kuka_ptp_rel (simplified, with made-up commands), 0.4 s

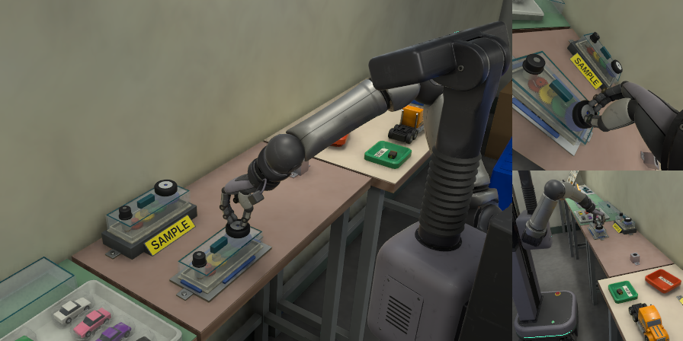R joints 151 11 55 114 -77 -47 80, 431 85 82, 0 0 -100, 98 22 0, 14, tips 13 26 105, 20 52 105, 5 52 105, -9 33 55. Torso joints 547. Base. Camera -283 669 712, 65 -58 -49, -66 -75 1

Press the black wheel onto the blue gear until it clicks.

PTP_REL {A1 -0.54, A2 -1.04, A3 -1.32, A4 0.69, A5 -1.82, A6 1.71, A7 2.07}
GRIP(13.9)
